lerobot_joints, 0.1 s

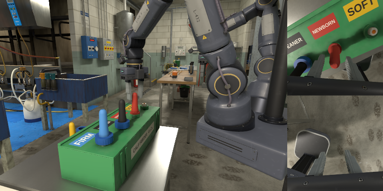R joints 1 16 9 105 -25 64 -4, 422 -219 256, 0 0 -100, 41 -91 0, 42. L joints 34 11 22 114 -30 55 5, 371 331 209, 0 0 -100, 0 -100 0, 46. Torso joints 581. Base. Camera -215 736 382, 77 -59 -23, -61 -79 0
{"right_j1.pos": 1.5, "right_j2.pos": 16.3, "right_j3.pos": 9.4, "right_j4.pos": 104.9, "right_j5.pos": -25.2, "right_j6.pos": 63.8, "right_j7.pos": -4.1, "right_grip.pos": 38, "left_j1.pos": 34.2, "left_j2.pos": 11.3, "left_j3.pos": 22.3, "left_j4.pos": 113.6, "left_j5.pos": -29.5, "left_j6.pos": 55.3, "left_j7.pos": 4.6, "left_grip.pos": 42, "t1.pos": 581.2, "forward.pos": 0.0, "left.pos": 0.0, "turn_left.pos": 0.0}

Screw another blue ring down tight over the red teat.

{"right_j1.pos": 1.5, "right_j2.pos": 16.4, "right_j3.pos": 9.4, "right_j4.pos": 104.8, "right_j5.pos": -25.2, "right_j6.pos": 63.8, "right_j7.pos": -4.1, "right_grip.pos": 38, "left_j1.pos": 32.6, "left_j2.pos": 10.7, "left_j3.pos": 21.3, "left_j4.pos": 108.2, "left_j5.pos": -27.2, "left_j6.pos": 60.7, "left_j7.pos": 14.2, "left_grip.pos": 42, "t1.pos": 581.1, "forward.pos": 0.1, "left.pos": 0.0, "turn_left.pos": 0.0}
